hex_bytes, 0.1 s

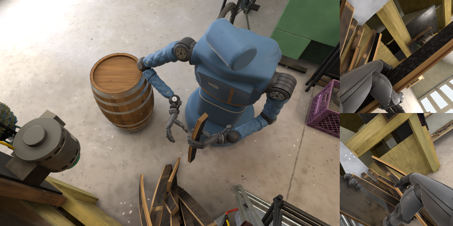R 26 1116 480, 57 34 -75, -81 9 -58, 83, tips 17 -3 124, 28 97 125, 6 96 125, -17 97 121. L 89 1001 437, -86 -3 51, 51 1 86, 30, tips 17 -24 122, 26 -73 123, 6 -67 122, -15 -71 120. Camera 1618, -3 87 49, 100 3 0

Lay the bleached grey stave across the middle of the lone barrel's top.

8377DE81580988B7BC22780080080080080080080080080080080080083A7CB8318278417E9D82800800800800800800800800800800800800
